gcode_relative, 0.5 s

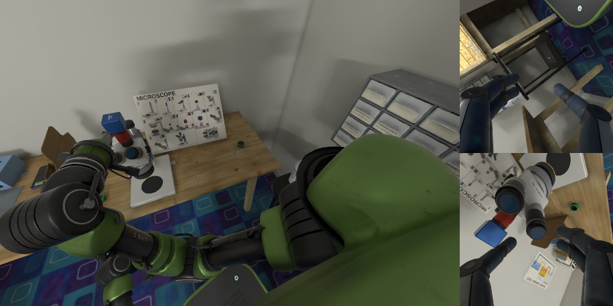R 513 60 1082, 78 5 -63, -51 64 -58, 59, tips 0 -39 145, 12 38 147, -12 38 146. L 319 21 642, -43 -81 -40, 67 1 -75, 51, tips 0 34 146, 12 -33 147, -12 -33 147. Base. Camera 96 -46 1401, 55 -40 -73, -59 -81 0

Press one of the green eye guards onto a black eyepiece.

T1 G91 G1 X66.4 Y78.8 Z-30.7 A1.4 B16.8 C0.5 S60.8
